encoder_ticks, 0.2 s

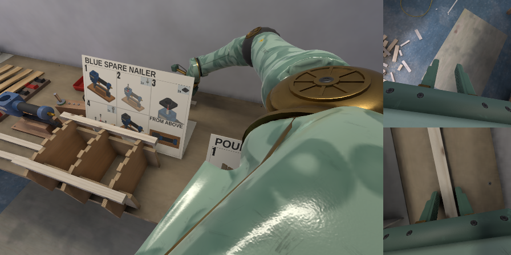R joints 71 63 -108 56 -62 36 -55, 505 -545 20, 40 13 -90, 32 -95 0, 33. L joints 20 78 -61 128 35 -84 -49, 342 411 64, 47 33 -82, 58 -82 0, 33. Torso joints 397. Base. Head -54 52. Camera 90 -62 608, 36 -51 -78, -81 -58 0
2852,2760,822,2686,1338,2460,1423,33,2271,2932,1349,3510,2447,1096,1487,33,397,0,0,2048,1428,2636

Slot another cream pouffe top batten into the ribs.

2848,2759,824,2684,1340,2455,1422,33,2271,2932,1349,3509,2447,1095,1487,33,397,0,0,2048,1428,2636
